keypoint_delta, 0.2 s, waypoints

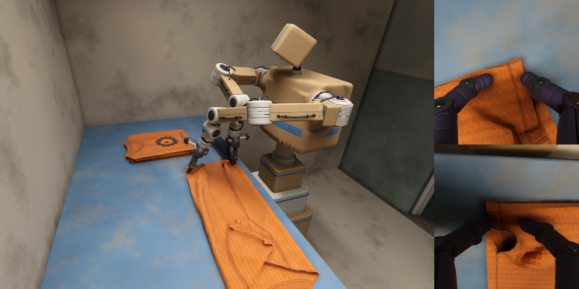R 93 643 1026, -5 100 -1, 34 1 -94, 30, tips 0 -24 146, 0 22 146. L -107 644 951, -44 90 3, 8 0 100, 30, tips 0 23 146, 0 -23 146. Base. Camera 662, 2 47 88, 100 -4 0

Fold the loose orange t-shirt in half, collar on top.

R500503501500500503503499495t500500501i500502500 L500502499501499505500499496t500500500i500499500
